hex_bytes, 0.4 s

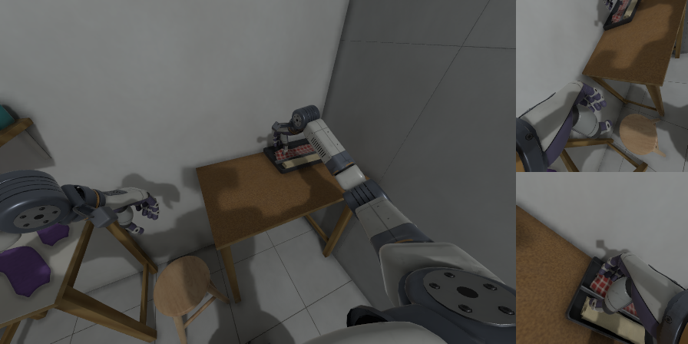R 101 411 679, -3 100 9, -40 -9 91, 54, tips 15 12 124, 21 81 126, 4 81 125, -12 82 121, -27 84 109. L -294 388 267, 0 100 0, -28 0 -96, 29, tips 15 -25 125, 21 -69 125, 4 -69 126, -12 -70 122, -28 -71 109. Camera 521, 0 63 77, 100 0 0

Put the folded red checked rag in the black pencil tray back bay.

9C54B661C800800800705800800800800800800800800800800800800800800800800800800800800800B05800800800800800800800800800800800800800800800
